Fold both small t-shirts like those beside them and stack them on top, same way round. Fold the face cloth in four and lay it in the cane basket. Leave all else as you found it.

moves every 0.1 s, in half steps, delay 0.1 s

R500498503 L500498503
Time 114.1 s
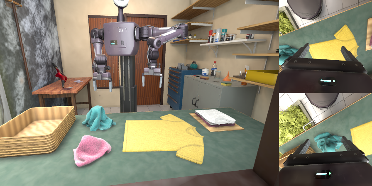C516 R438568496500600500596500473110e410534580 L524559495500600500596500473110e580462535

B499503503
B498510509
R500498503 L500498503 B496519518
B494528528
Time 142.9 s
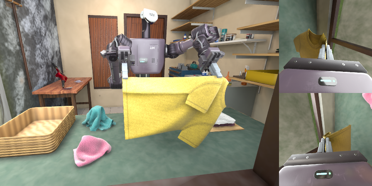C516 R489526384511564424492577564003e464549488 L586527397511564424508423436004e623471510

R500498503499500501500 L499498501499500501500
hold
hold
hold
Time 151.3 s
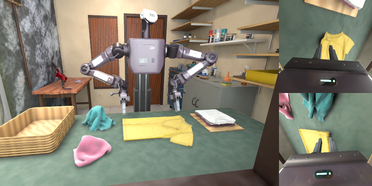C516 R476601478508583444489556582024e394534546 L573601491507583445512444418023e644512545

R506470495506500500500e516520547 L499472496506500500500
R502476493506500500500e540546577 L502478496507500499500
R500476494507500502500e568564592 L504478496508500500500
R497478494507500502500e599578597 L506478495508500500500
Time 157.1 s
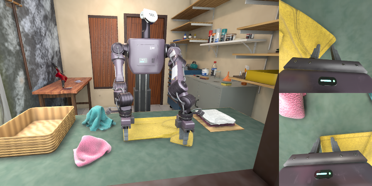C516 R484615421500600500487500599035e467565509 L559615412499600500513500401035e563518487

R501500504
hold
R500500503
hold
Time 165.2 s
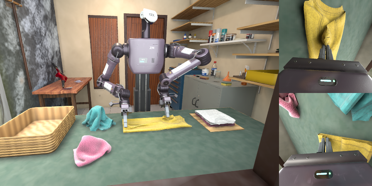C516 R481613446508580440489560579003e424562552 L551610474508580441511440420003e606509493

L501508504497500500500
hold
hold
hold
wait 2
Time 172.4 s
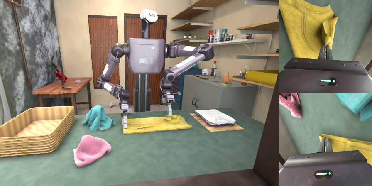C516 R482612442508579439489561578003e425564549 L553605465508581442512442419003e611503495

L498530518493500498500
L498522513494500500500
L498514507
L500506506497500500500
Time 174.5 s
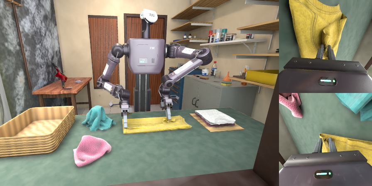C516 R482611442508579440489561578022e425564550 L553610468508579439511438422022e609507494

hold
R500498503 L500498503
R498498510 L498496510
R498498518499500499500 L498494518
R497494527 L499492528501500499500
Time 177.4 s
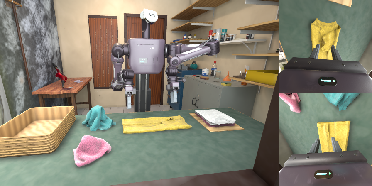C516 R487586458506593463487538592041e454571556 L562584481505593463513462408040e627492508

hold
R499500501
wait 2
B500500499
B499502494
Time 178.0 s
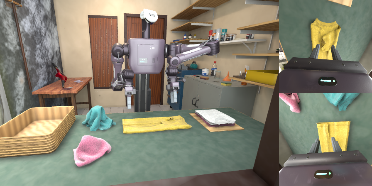C516 R487587458506593463487538592041e454571556 L562584481505593463512463408040e627492508

B497505483
B495509470
B493513459
B491516450
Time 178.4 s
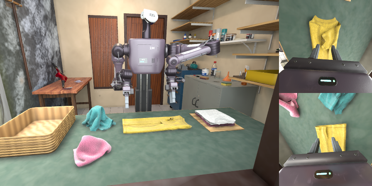C516 R481587463503593462495538592041e457571564 L558584479502593463505463407040e625492501

B490518441
B489521433
B489522428
B489523426
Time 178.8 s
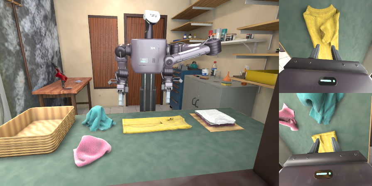C516 R469587477495593462514538592041e465571580 L548584478494593463486462408040e618492486

B488524425
B488523426
B489522428
B489521433
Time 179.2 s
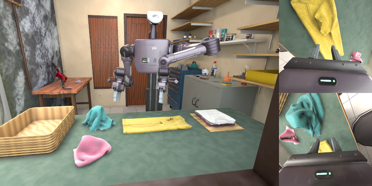C516 R459586496487592464534538586041e479571597 L536584479486593465466462414040e606492470

B490519439
B492516448
B493513458
B495509469
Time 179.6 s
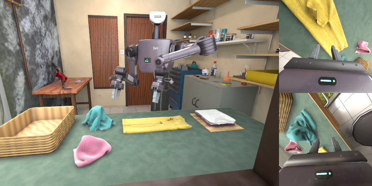C516 R455587510481593467548538579041e492571607 L528584481480593468452463421040e596492461

B497505481
B499502492
hold
hold
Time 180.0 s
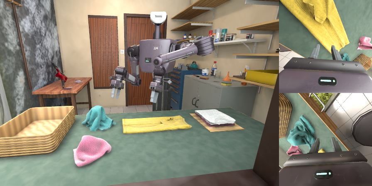C516 R454587513480593468551538577041e494571609 L526584481479593469449463422040e593492459

hold
hold
hold
Re481500506
Re462498515
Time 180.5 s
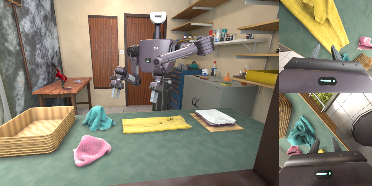C516 R454587513480593468551538577041e492571610 L526584481479593469449462422040e593492459

Re455496516
Re454496512
Re453496508
Re453494502
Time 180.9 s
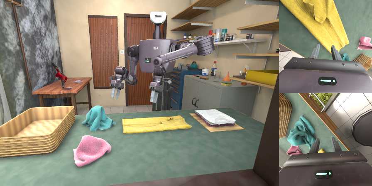C516 R454587513480593468551538577041e482570613 L526584481479593469449463422040e593492459

Re452492498
Re452492495
Re451492491
Re450490486
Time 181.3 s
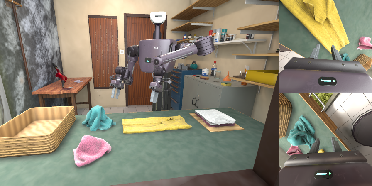C516 R454587513480593468551538577041e472568613 L526584481479593469449462422040e593492459

Re448488482
Re449488479
Re449486476
Re447482475
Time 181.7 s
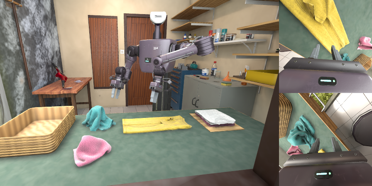C516 R454587513480592468551538577041e460565609 L526584481479593469449463422040e593492459

Re446478471
Re446476468
Re448472466
Re453472469
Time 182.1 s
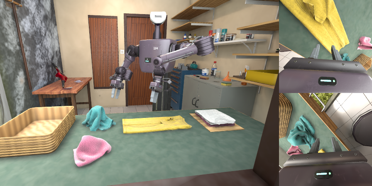C516 R454587513480592468551538577041e448559604 L526584481479593469449462422040e593492459

Re473482479
hold
hold
hold
hold
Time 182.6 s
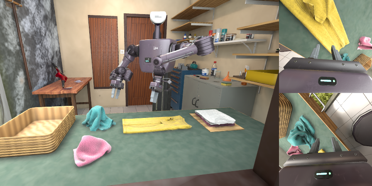C516 R454586513480592468551538577041e444557601 L526584481479593469449462422040e593492459

R500498497
R499496493500502503500
R496494487498502507500
R494490481497502508500e502504487
R496488474497502508500e505506485
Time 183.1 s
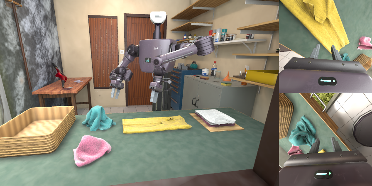C516 R453586511476592468550540577041e443556599 L526584481479593469449463422040e593492459

R494486467494504511500e501504477
R495482459492504512500e500502473
R495480453491502514500e501502472
R498476448488502514500e501500469
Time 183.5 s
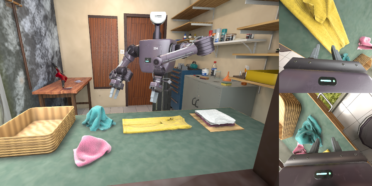C516 R452583502468588464548548573041e443556594 L526584481479593469449462422040e593492459

R503472441487502515500e502498466
R509470432484500515500e502498463
R515468427481498515500e503498462
R522466423477494513500e502496460
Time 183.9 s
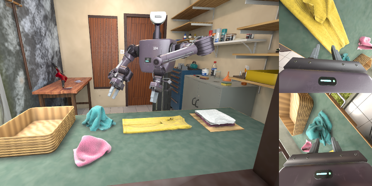C516 R452577488458579456543560567041e442555586 L526584481479593469449462422040e593492459

R531466421475492512500e502494458
R541466420476490509500e502492458
R551468419476488506500e503490456
R560474421477484502500e503488456
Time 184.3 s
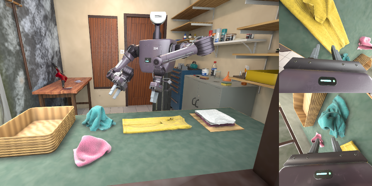C516 R460570470455566440534575558041e440551576 L526584481479593469449462422040e593492459

R569480427479480500500e503486456
R574486436483478496500e504482453
R576496444486478494500e504478453
R573504452489480488500e502476458
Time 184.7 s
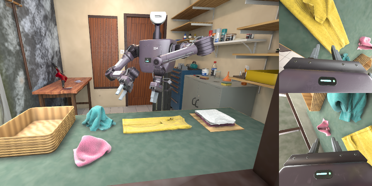C516 R474566454464557426526582550041e440546565 L526584481479593469449462422040e593492459

R564512463492484480500e499474463
R551518475494490470500e496476474
R539524486497496464500e492476480
R531528496503498462500e491474481
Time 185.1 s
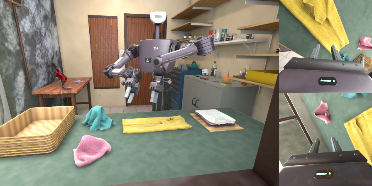C516 R487570446481557420535580549041e439540558 L526584481479593469449462422040e593492459

R525530501508502461500e492474483
R518536508512506462500e492472483
R512536513516510464500e494472481
R505536520520512466500e494472481
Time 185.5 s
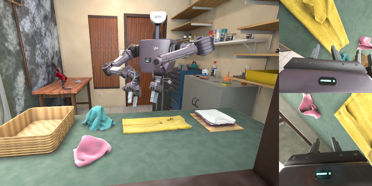C516 R492578446496565424557563552041e437534555 L526584481479593469449462422040e593492459

R499536525523514469500e495472483
R492534529525518471500e496472484
R487530533527522473500e496472484
R483528535527524476500e498476486
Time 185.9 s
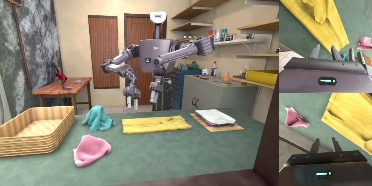C516 R491586452505579439578535552041e436528552 L526584481479593469449462422040e593492459

R480524537528526480500e498474486
R477520537528526483500e498474486
R476518536525526486500e498476489
R476514536523526487500e499480490
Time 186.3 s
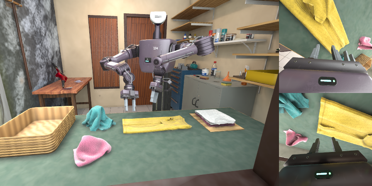C516 R487591459506588453589516542041e435522550 L526584481479593469449463422040e593492459

R477508534522526491500e500484492
R477506531520524492500e502484490
R480504529517522495500e500484492
R482502525514518495500e502488493
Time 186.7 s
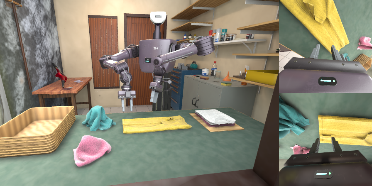C516 R482593466505594466597504525041e434519548 L526584481479593469449462422040e593492459

R486502521511514498500e503490492
R488500516509512498500e502494496
R492500512506508497500e502496496
R495498507503504500500
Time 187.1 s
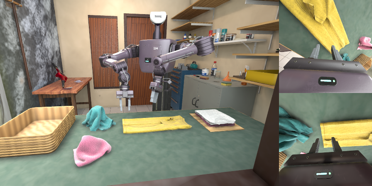C516 R479594470504596474599500515041e434517548 L526584481479593469449462422040e593492459

R498498504501502501500
hold
hold
L499498493501502499500
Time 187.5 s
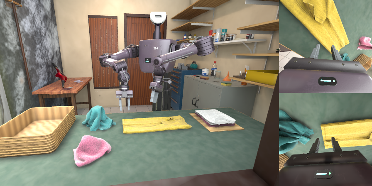C516 R478594470503597475599500513041e434517547 L526584481479593469449462422040e593492459

L498498483503506497500
L497498470503510494500
L498500462505514493500
R501500501 L494500452506518492500
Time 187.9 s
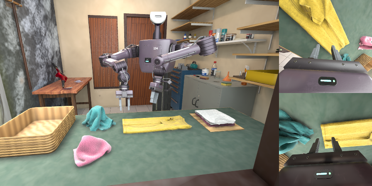C516 R478594470503597475599500513041e434517547 L526584476480594472444466425040e599492460

L491500446508518490500
L489500443508520490500
R500500503 L486498446508520490500e494488500
R501502504 L483498445508520490500
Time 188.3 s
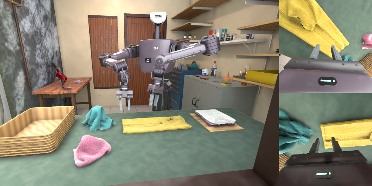C516 R479594470503597475599500513041e434517547 L524584463484597481431475432040e602491461

L481500447509522492500
R500502503 L477502448509522492500
R500502503 L474504451509522492500
R500504503 L471504456507524493500
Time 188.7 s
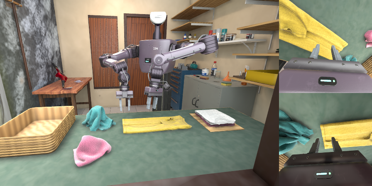C516 R479595470503597475599500513041e434517547 L519585451488599490419484443040e595490460

R501504504 L465504462507524493500
R503504503 L460504471506524492500
R503504503 L456506481507524493500
R501506504 L450510489506524495500
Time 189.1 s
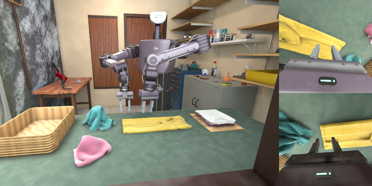C516 R479596470503597475599500513041e435518547 L511586443493600498409492459040e582490459

R501508504 L444514495504522496500
R501508501 L442516496503518497500
R501508501499500499500 L443520497503516497500e416510517
R503510503 L446524497503516497500
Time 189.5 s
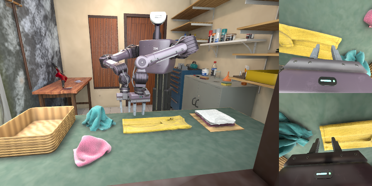C516 R479598470503597475599500513041e435519548 L498590441496600503404497473040e565492461

R501512504 L446526497503516497500
R503516503 L452534498503514497500
R503520500 L458538498501510499500
R503528500 L473548500500506500500
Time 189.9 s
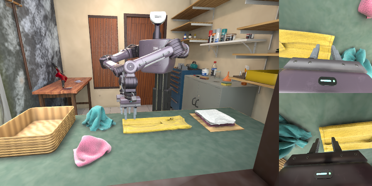C516 R480602470504597474599499514041e436521548 L486598439499600507401500485040e548499468

R501534501 L489554502500504500500
R503536500 L498554504
R501534499 L503546506
R500526500 L504534504
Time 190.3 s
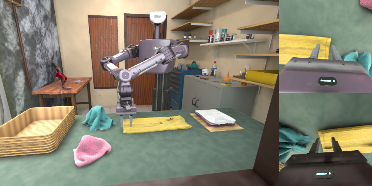C516 R480609470504597474599500514041e437524548 L484609440499600507401500487040e542507473

R501518501 L503522503
R501508501 L503510503
R501502501499500501497
R501500501499500501509
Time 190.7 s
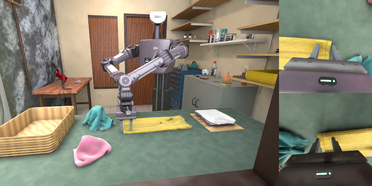C516 R480613469504597474599500514041e438526548 L484613440499600507401500487040e541510474

R501498501500500500500
hold
R501498501
hold
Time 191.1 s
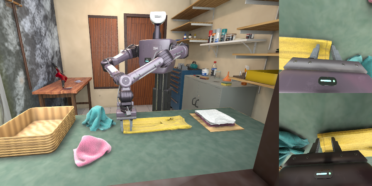C516 R480613469504596474599500514040e438526548 L484613440499600507401500487040e541510474

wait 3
R503498503 L505498506
hold
R501498501
hold
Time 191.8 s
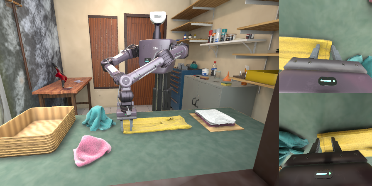C516 R480613469504596474599500514040e438526548 L484613440499600507401500487040e541510473

L504498504
hold
R507500502 L510500505
R513502502 L517504506
R510504502 L515506505
R504504502 L508506503
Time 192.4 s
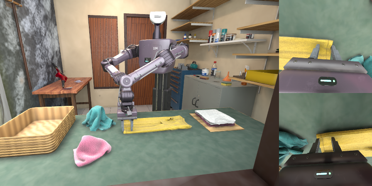C516 R482614469504596474599500514040e439526547 L486614440499600507401500487040e543509472

R501506501 L504506504
R500506500 L501504504
R500504500 L503506503
L504506504
